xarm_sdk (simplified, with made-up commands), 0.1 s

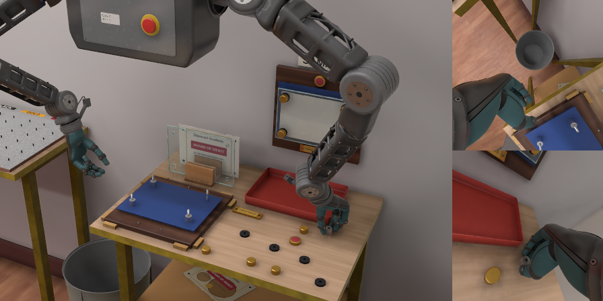R 184 -443 21, -1 0 -100, 86 -51 0, 21, tips 15 28 124, 24 63 126, 6 65 125, -10 40 66. L 90 240 94, -1 -86 -50, 1 -50 86, 30, tips 15 -24 125, 24 -69 125, 6 -70 126, -10 -40 66. Base. Camera -1231 -764 1025, 80 36 -47, 42 -91 1
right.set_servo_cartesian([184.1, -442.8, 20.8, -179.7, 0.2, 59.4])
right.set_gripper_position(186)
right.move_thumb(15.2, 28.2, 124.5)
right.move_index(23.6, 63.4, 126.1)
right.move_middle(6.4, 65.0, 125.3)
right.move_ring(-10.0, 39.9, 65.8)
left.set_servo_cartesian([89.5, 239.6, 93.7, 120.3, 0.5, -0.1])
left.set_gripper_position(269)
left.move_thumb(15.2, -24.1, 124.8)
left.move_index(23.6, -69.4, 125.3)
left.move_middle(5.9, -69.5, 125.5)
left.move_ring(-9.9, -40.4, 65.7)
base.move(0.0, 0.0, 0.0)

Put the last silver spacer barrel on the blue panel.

right.set_servo_cartesian([184.2, -442.8, 15.3, -179.8, 0.2, 59.4])
right.set_gripper_position(106)
right.move_thumb(15.2, 33.1, 124.5)
right.move_index(23.6, 56.7, 125.0)
right.move_middle(6.4, 60.2, 125.3)
right.move_ring(-10.0, 40.7, 65.0)
left.set_gripper_position(266)
left.move_thumb(15.3, -23.9, 124.8)
left.move_index(23.5, -68.9, 126.0)
base.move(0.0, 0.1, 0.0)
